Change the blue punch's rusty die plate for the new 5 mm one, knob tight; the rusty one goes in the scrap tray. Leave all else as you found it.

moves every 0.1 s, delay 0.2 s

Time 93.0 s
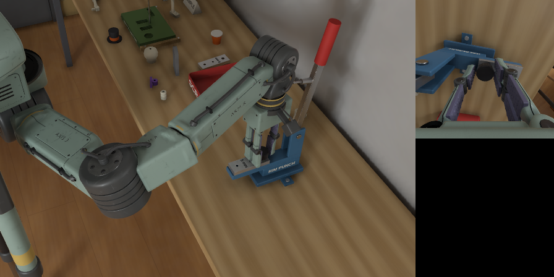C545 R533710451500600500425500434035e466667393

hold
hold
R500500500500502500487
R500501500501507500500
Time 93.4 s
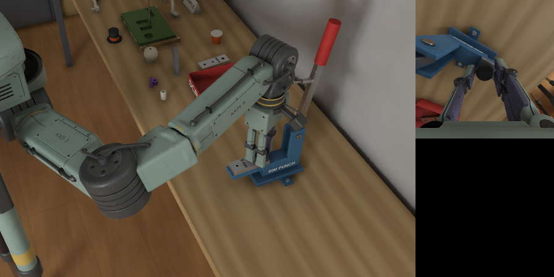C545 R533710451500600500440500420035e467667393

R500500500501528500500e497492500
R500500500500549500500
R500500500499559500500e496485502
R500500500500562500500e496485502
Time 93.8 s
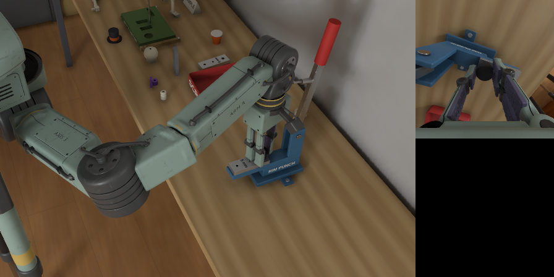C545 R533710451500600501421500439028e466666393

R500500500500561500500e495484502
R500500500500561501492
R500500500500560500500e496486503
R500500500500561500500e499496501
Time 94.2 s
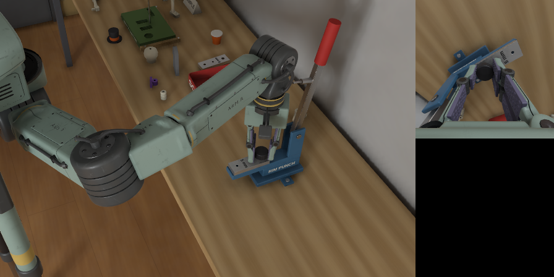C545 R533710451500600500403500524028e464660394

R500500500500563501500
R500500500500562500500e501500501
R500500500500561500500
R500500500500562500500e500500500
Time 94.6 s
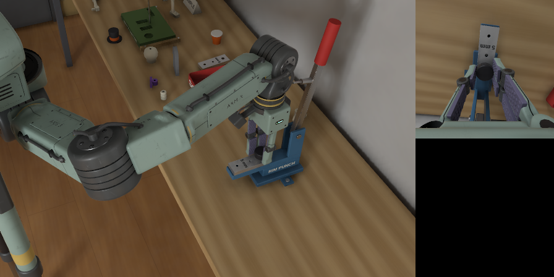C545 R533711451500600500458500591028e463657394

R500500500500561500500e501504499
R500500500500561500500
R500500500500561500500e500500500
R500500500500561500500
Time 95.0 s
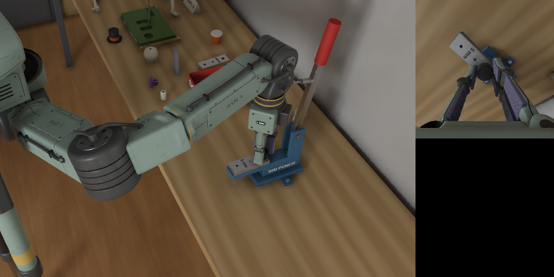C545 R533711451500600500545500589028e463657394

R500500500500562500500e500500500
R500500500500563500500e501502500
R501500500500563500500
R501500500500557500500
